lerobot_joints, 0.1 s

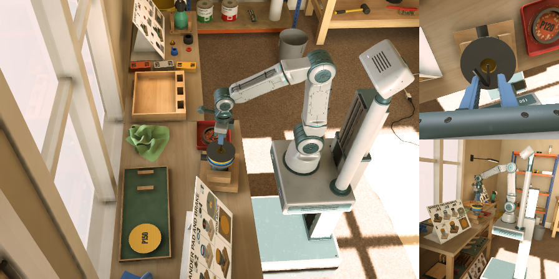R joints 4 1 5 119 -1 61 16, 424 2 249, -1 -1 -100, -25 -97 1, 26. Torso joints 480. Base. Camera 578 1077 1530, -6 -64 -77, -100 7 2
{"j1.pos": 4.0, "j2.pos": 0.7, "j3.pos": 4.6, "j4.pos": 118.6, "j5.pos": -0.6, "j6.pos": 61.2, "j7.pos": 15.5, "grip.pos": 24, "t1.pos": 480.2, "forward.pos": 0.0, "left.pos": 0.0, "turn_left.pos": 0.0}

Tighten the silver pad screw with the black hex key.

{"j1.pos": 4.0, "j2.pos": 0.8, "j3.pos": 4.8, "j4.pos": 118.5, "j5.pos": -0.9, "j6.pos": 61.4, "j7.pos": -10.1, "grip.pos": 24, "t1.pos": 480.2, "forward.pos": 0.0, "left.pos": 0.0, "turn_left.pos": 0.0}
